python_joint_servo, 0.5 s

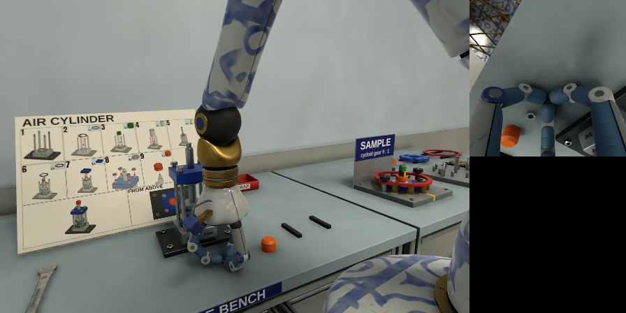R joints -31 28 -9 125 9 28 9, 402 144 848, 0 0 -100, 100 9 0, 8, tips 0 -12 131, 10 6 131, -11 6 131. Torso joints 528. Base. Camera 25 334 1126, 85 -49 -20, -51 -86 -4
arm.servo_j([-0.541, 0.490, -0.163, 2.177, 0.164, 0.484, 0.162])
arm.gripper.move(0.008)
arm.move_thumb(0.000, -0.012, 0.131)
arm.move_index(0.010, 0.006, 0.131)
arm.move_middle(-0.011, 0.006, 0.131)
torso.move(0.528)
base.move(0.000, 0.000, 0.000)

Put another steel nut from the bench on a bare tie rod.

arm.servo_j([-0.562, 0.368, -0.185, 2.163, 0.114, 0.616, 0.166])
arm.gripper.move(0.000)
arm.move_thumb(0.000, -0.009, 0.129)
arm.move_index(0.005, 0.003, 0.128)
arm.move_middle(-0.005, 0.003, 0.127)
